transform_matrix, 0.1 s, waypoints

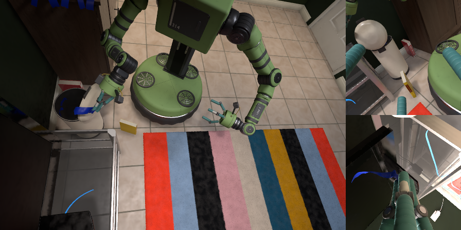R 559 -195 606, 78 -24 -58, -56 15 -81, 3. L 295 261 550, -9 -99 -7, -100 8 5, 102. Camera 785 84 1318, -44 3 -90, -36 91 21
right matrix: -0.283 -0.564 0.775 0.559 -0.959 0.151 -0.240 -0.195 0.019 -0.812 -0.584 0.606; gripper: 0.003
left matrix: 0.046 -0.995 -0.085 0.295 -0.071 0.082 -0.994 0.261 0.996 0.052 -0.067 0.550; gripper: 0.102

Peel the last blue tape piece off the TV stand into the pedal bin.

right matrix: -0.454 -0.599 0.659 0.536 -0.890 0.272 -0.366 -0.329 0.040 -0.753 -0.657 0.607; gripper: 0.000
